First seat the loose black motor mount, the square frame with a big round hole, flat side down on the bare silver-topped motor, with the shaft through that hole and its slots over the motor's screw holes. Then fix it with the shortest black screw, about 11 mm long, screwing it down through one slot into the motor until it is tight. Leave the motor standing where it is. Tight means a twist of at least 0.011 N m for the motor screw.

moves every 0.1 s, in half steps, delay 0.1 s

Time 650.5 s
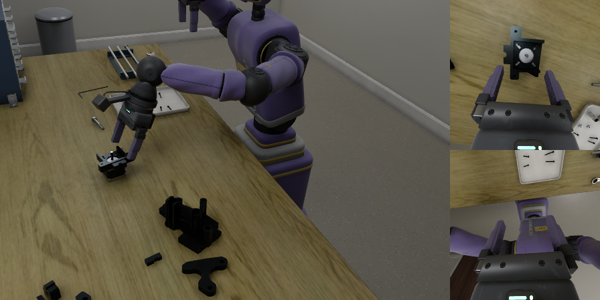C535 R482598523500600500456500590068e476578572 L452643445467591474440501580068e523609467

L497480510493530488500
L495494514493542484500
L495500512493548484500
L495502514491550485500
L495504514491550485500
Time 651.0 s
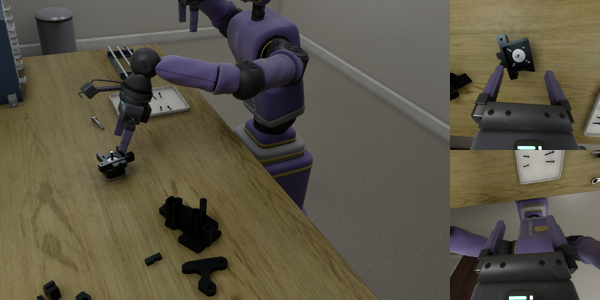C535 R482598523500600500456500590068e476578572 L451641447470593480472511595068e520608470

L495506514491550483500
L495504514491552483500
L495504514491552483500
L495504514491548485500
L497504514491544487500
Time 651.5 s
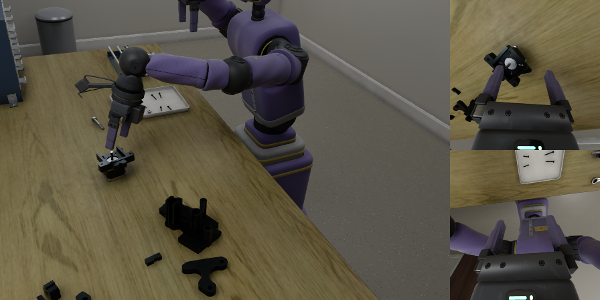C535 R482598523500600500456500590068e476578572 L448643450477596485527521594068e512607476

L501502512493532490500
L503502510495520492500
L504500506498510496500
hold
hold
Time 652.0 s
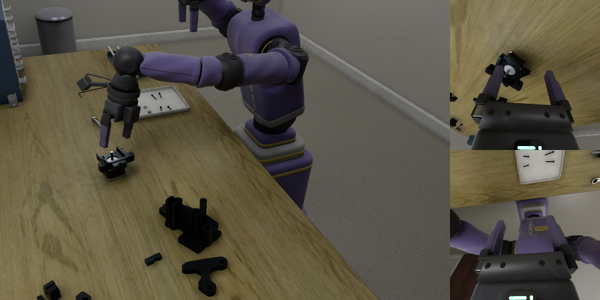C535 R482598523500600500456500590068e476578572 L447643451481597486544522587068e509607478

hold
hold
hold
L509500507
hold
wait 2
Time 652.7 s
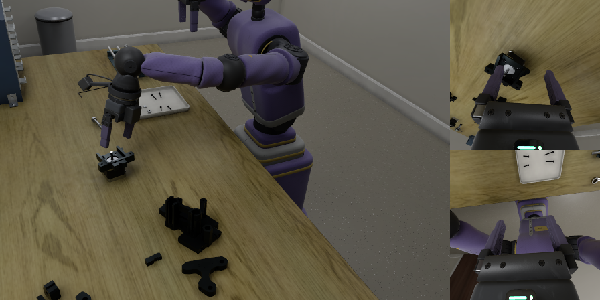C535 R482598523500600500456500590068e476578572 L448643452480597486544522587068e510607477

L502510504500498500500
L500520502500496500500
L500520502
L502516504
L506512506
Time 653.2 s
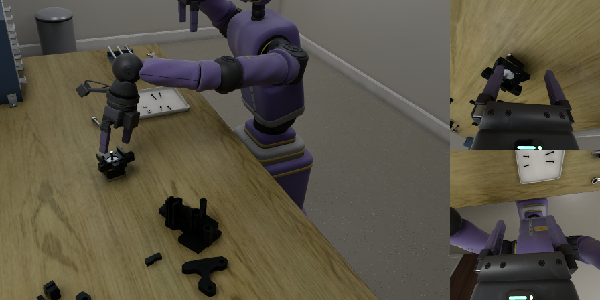C535 R482598523500600500456500590068e476578572 L447648451481597485543522588068e509609478

L506508506
L504506506
L504504506
hold
hold
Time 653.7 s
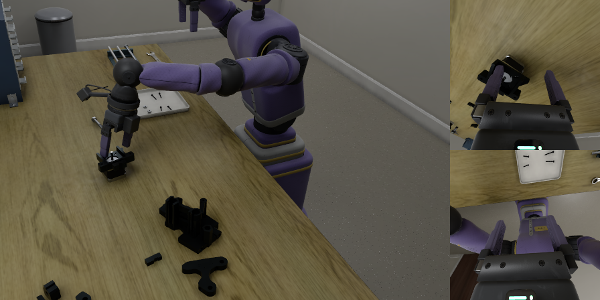C535 R482598523500600500456500590068e476578572 L447650451481597485543522588068e509610477

L516500499496530496500
L524502492489560493500
L525502488485570489500
L523500484485570489500
L519500485487568489500
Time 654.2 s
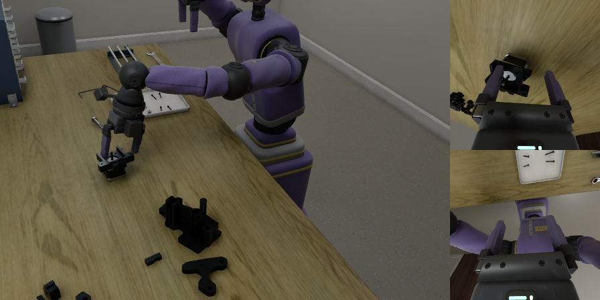C535 R482598523500600500456501590068e476578572 L451650448480597486580525554068e514611473

L517498485487564489500
L511498491491540493500
L506500500
hold
L504500504500500500500
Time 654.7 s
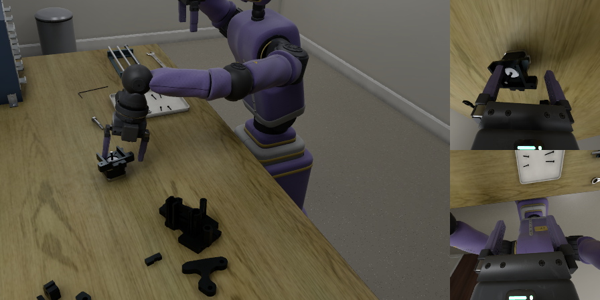C535 R482598523500600500456500590068e476578572 L452650445480597486594523525068e514611473

hold
hold
L504496504
L504494504
L504492506
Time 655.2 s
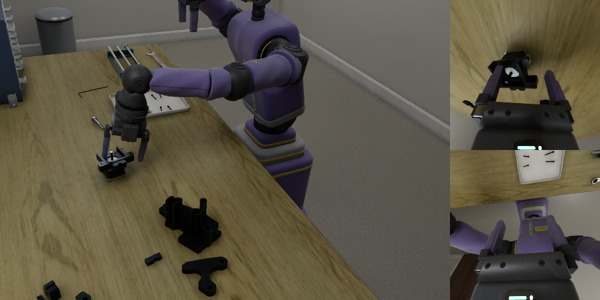C535 R482598522500600500456500590068e476578572 L452649444480597486594523525068e514611473

L503490510500492500500
L495494522508454505500
L488498533517416513500
L480500535519398517500
L478498528519402515500
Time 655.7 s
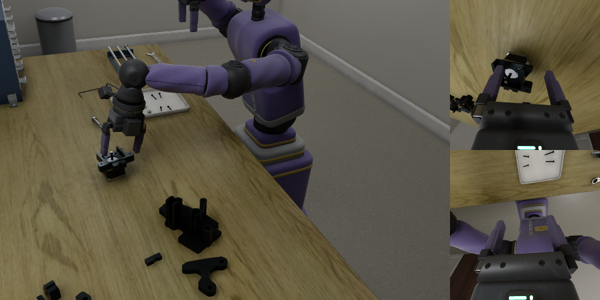C535 R482598523500600500456500590068e476578572 L449649449480597486565524572068e511610475

L487500517513440509500
L499504510504478504500
L506504506
L506504506
hold
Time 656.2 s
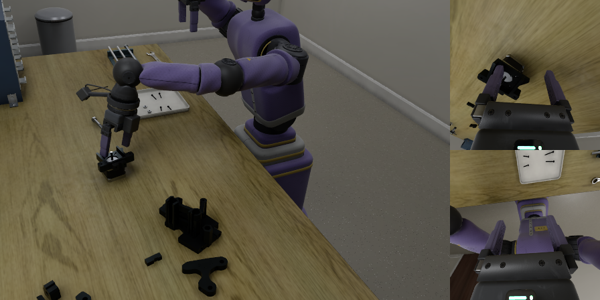C535 R482598522500600500456500590068e476578572 L447650451481597486542521588068e509611477

L504500506
hold
hold
L516502499494532496500
L524502492487564491500
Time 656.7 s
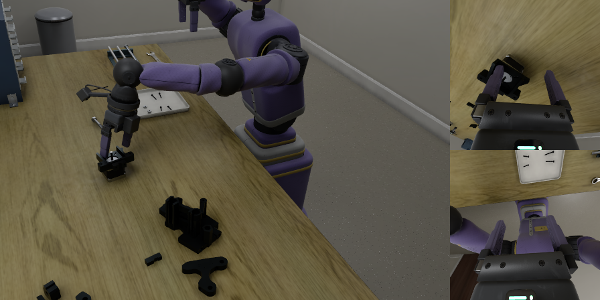C535 R482598523500600500456501590068e476578572 L447650451480597486551523583068e510611476

L527502486485572489500
L523502484485570489500
L521500483485570489500
L517498485487564489500
L511500491493540492500
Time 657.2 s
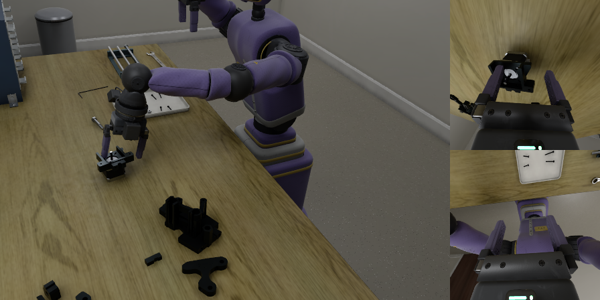C535 R482598523500600500456501590068e476578572 L452650446479597486590525535068e514611473

hold
hold
hold
L504496506
L502492506
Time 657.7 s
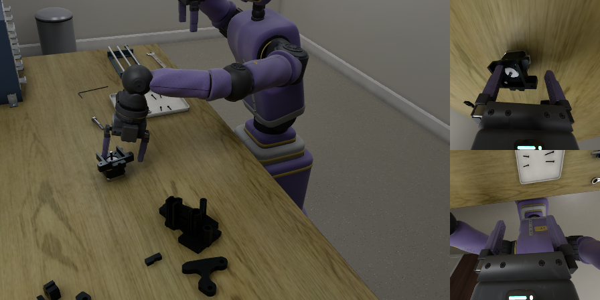C535 R482598523500600500456500590068e476578572 L452650445480597486594523524068e514611473

L502492506
L505492508500492500500
L499494520506454506500
L488498533517414513500
L480498535521398517500
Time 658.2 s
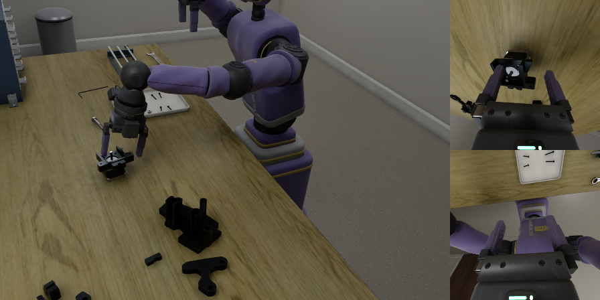C535 R482598523500600500456500590068e476578572 L451648447481597485585524547068e513610474

L478498530519402515500
L487502519511440509500
L499504510504480504500
L506504504
L506504504
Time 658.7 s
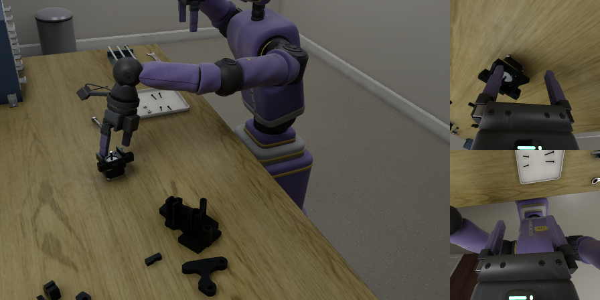C535 R482598523500600500456500590068e476578572 L447649451481597486543521588068e509610478

hold
hold
hold
hold
L514502499494532494500
L524502492487564491500
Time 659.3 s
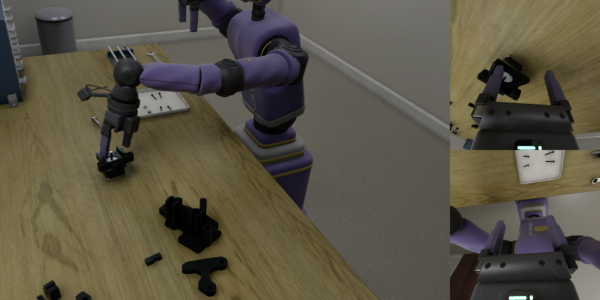C535 R482598523500600500456501590068e476578572 L447650451481597486552523582068e510611477

L527502488485572489500
L523502484485570489500
L521500483487570489500
L517500483487566489500
L511500489491540493500
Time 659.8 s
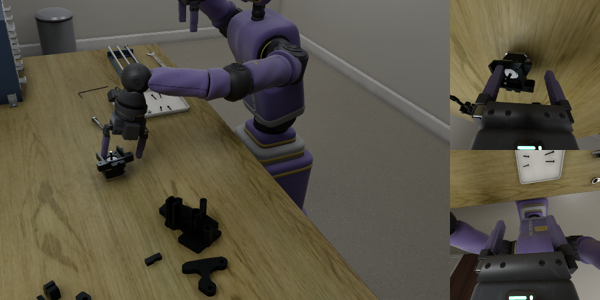C535 R482598523500600500456501590068e476578572 L452650445480597486593524528068e514611473

L508500499
hold
hold
L504498506
L505494508
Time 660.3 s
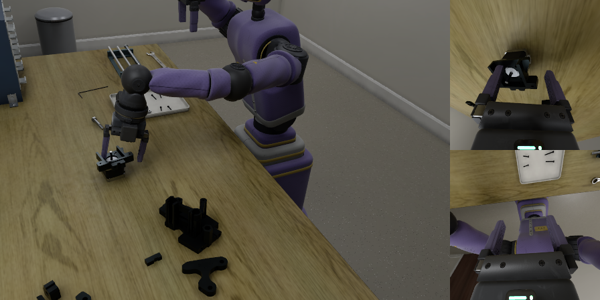C535 R482598523500600500456500590068e476578572 L452650444480597486595523523068e513611473

L505492508
L503490508502492500500
L497496520509456507500
L490500533515416513500
L482498535519398515500
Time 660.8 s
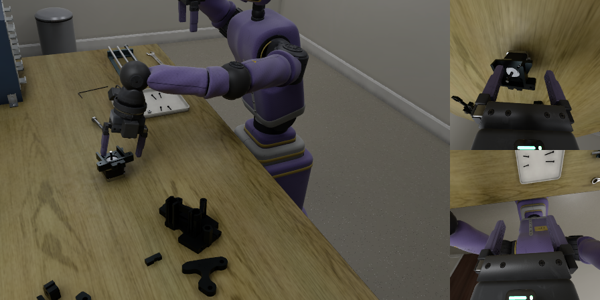C535 R482598523500600500456500590068e476578572 L450649448480597486581524554068e513610474

L478498532519402515500
L487500519513438509500
L499504508504478504500
L504504506
L506504504
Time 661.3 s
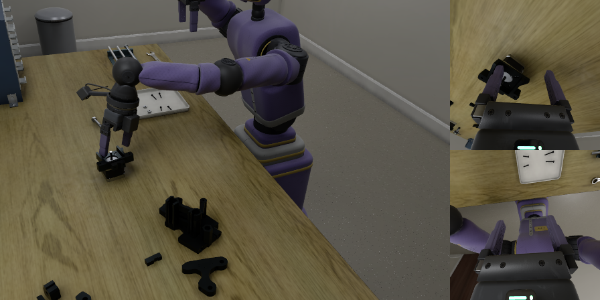C535 R482598523500600500456500590068e476578572 L446649451481597486544522587068e509611478

hold
hold
hold
L516502499494532496500
L525502490487566491500
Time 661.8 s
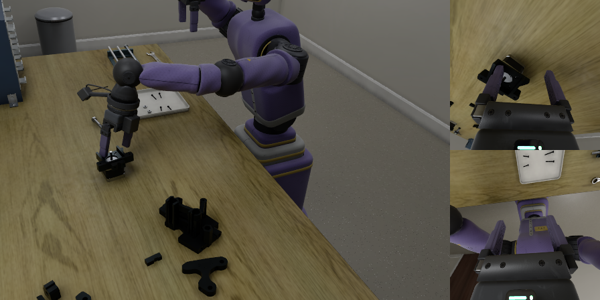C535 R482598523500600500456501590068e476578572 L447650451480597485553523581068e510611476

L527502486485574489500
L523502484485572489500
L519500481487570487500
L515498483487564487500
L511500491491540493500
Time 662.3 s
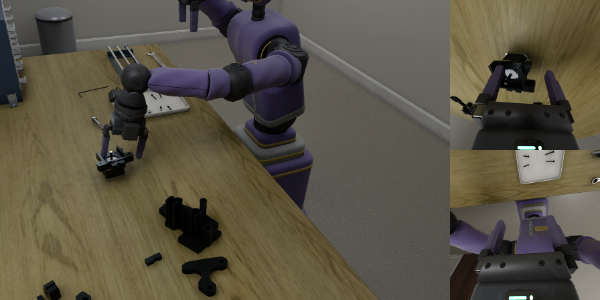C535 R482598523500600500456501590068e476578572 L452650445480597486594523526068e513611473

hold
hold
hold
L504498506
L505494508
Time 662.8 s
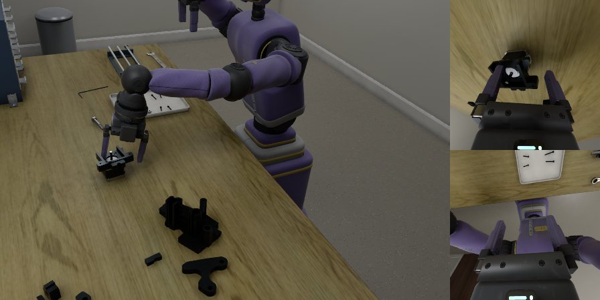C535 R482598523500600500456500590068e476578572 L452650444480597486595523520068e513611474

L505492508
L503490510502492500500
L497496522509456507500
L490500535515416513500
L484498535519398515500
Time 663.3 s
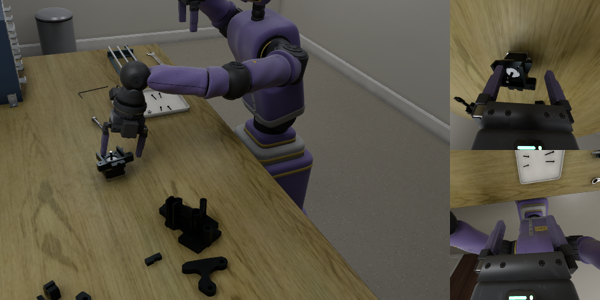C535 R482598523500600500456500590068e476578572 L450649448480597485582524552068e513611474

L478498532519402515500
L487500519513438509500
L499504508504478504500
L504506506
L506506506
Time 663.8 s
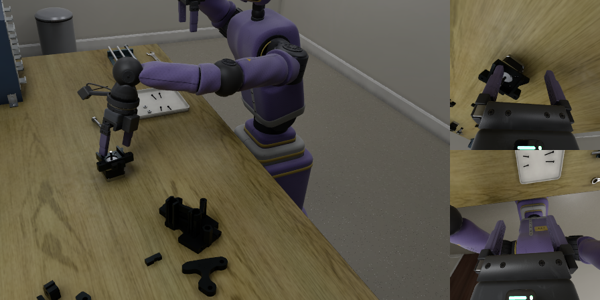C535 R482598523500600500456500590068e476578572 L447650452481597485546522586068e509611477

hold
hold
L514502499496530496500
L523502490489560491500
L525502486485572489500
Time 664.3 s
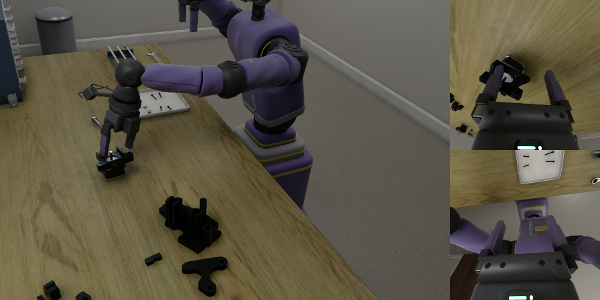C535 R482598523500600500456501590068e476578572 L449650450480597486565524572068e511611475

L523502482485572489500
L521500481487572489500
L517498481487566489500
L511500489491540493500
L508500499496514496500
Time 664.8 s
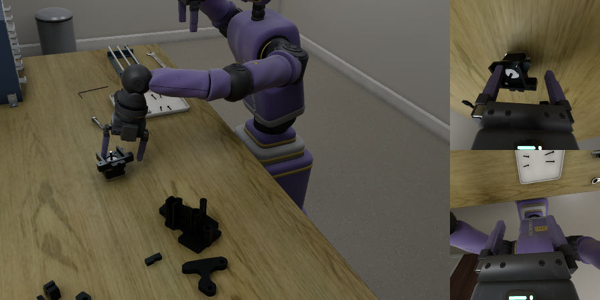C535 R482598523500600500456501590068e476578572 L452650445479597486595523521068e514611473

hold
hold
L504498506
L504494506
L504492506
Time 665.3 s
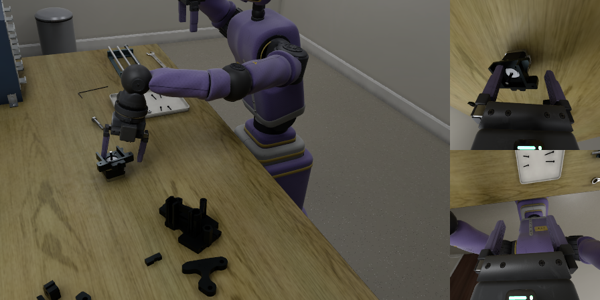C535 R482598523500600500456500590068e476578572 L452650445480597486595523520068e514611473

L503492508502492500500
L497496522509454507500
L490498535517414513500
L484498535521398515500
L478498532519402515500
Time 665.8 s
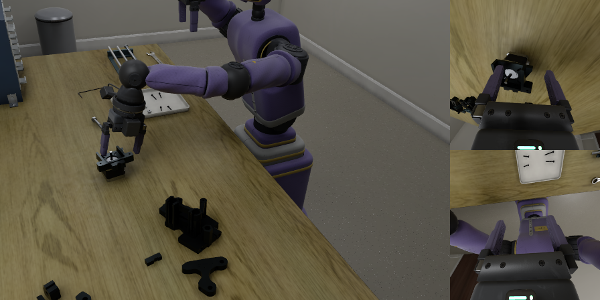C535 R482598523500600500456500590068e476578572 L449649450480597486569524569068e511611475

L487502519511440509500
L499504508504480504500
L504504506
L506504506
hold
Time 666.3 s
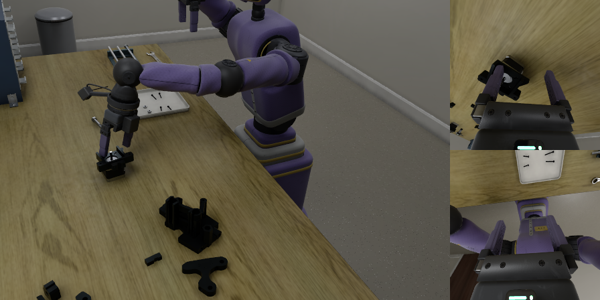C535 R482598523500600500456500590068e476578572 L447650452480597486547522586068e509611477

hold
hold
L516502499494530494500
L523504490487558491500
L525502486487568489500
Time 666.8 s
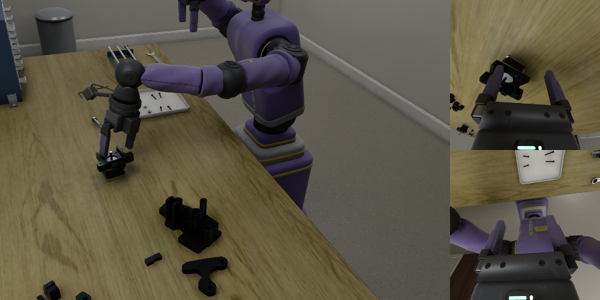C535 R482598523500600500456501590068e476578572 L448650451480597485560524576068e510611476

L523502484487570489500
L519500483485570489500
L515500481485566489500
L511500489491542493500
hold
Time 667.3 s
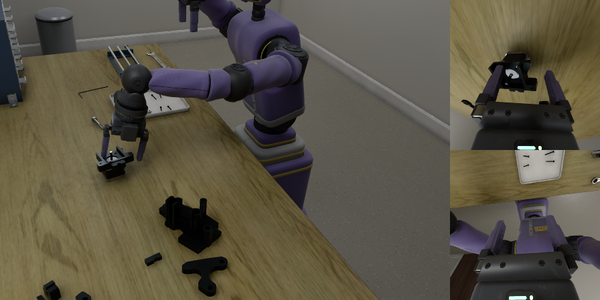C535 R482598523500600500456501590068e476578572 L452650445479597486595524522068e514611473

hold
hold
L504496504
L504494504
L504492506
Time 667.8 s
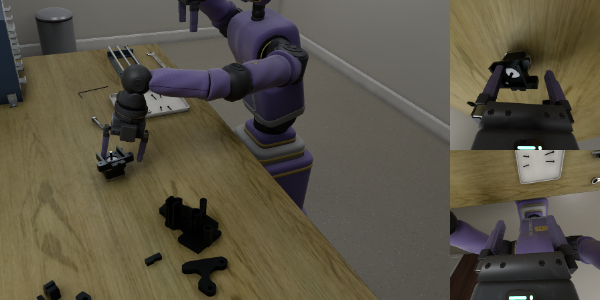C535 R482598522500600500456500590068e476578572 L452649444480597486595523521068e513611474

L505492510500492500500
L499494522508456505500
L490498533517416513500
L482498535521398515500
L480500529519402515500
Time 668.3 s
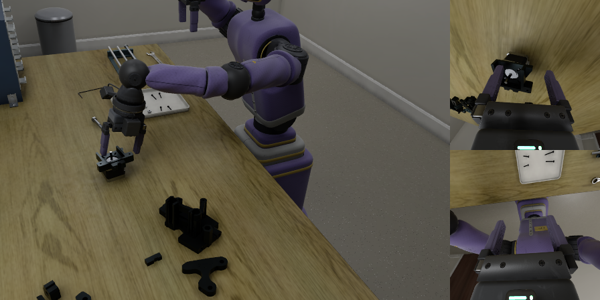C535 R482598523500600500456500590068e476578572 L449649449481597486569524569068e511611475

L487502521511438509500
L499504510504478504500
L504504504
L504504504
L504502506
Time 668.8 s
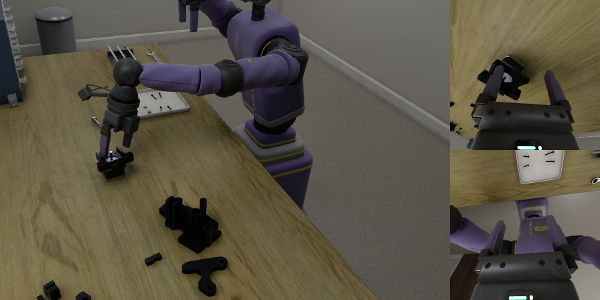C535 R482598522500600500456500590068e476578572 L447650451481597486546522586068e509611477

hold
hold
L514502499494530496500
L524502492489560491500
L525502488487570489500
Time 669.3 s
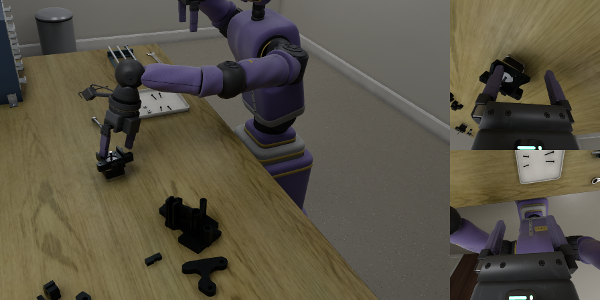C535 R482598523500600500456501590068e476578572 L448650450480597485559524577068e510611476

L523502484487570489500
L521500483485570489500
L517500483487566489500
L511500489491542493500
L508500499
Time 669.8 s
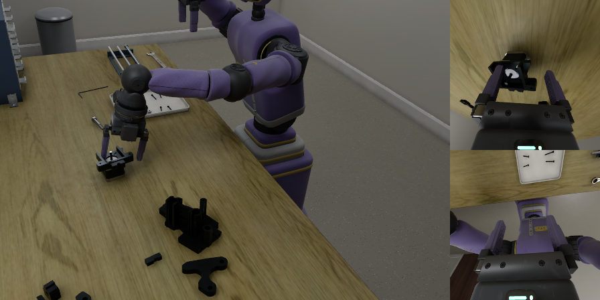C535 R482598523500600500456501590068e476578572 L452650445479597486594523525068e514611473

hold
L506500506500500498500
hold
hold
L506498504
L504494504
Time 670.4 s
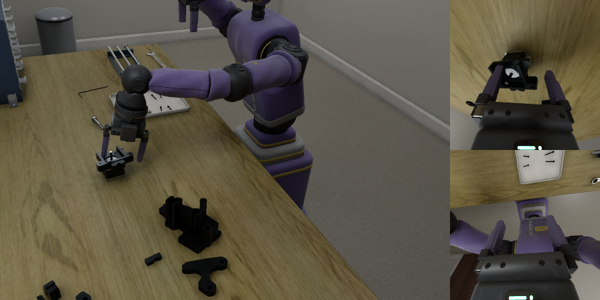C535 R482598523500600500456500590068e476578572 L452650445480597486595523522068e514611473

L504492504
L505492508500492500500
L499496522508456505500
L490500533517416513500
L482500535521398517500
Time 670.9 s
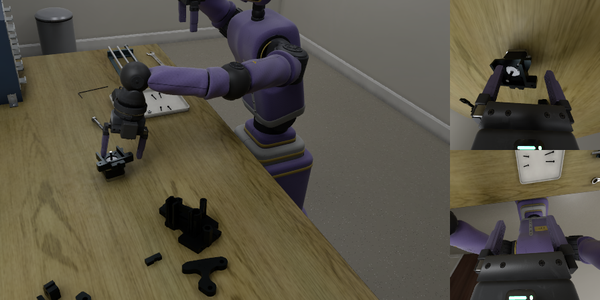C535 R482598523500600500456500590068e476578572 L451649447481597486586524545068e512611474

L478498532519402515500
L487500521513438509500
L499502508
L504504504
L506504506
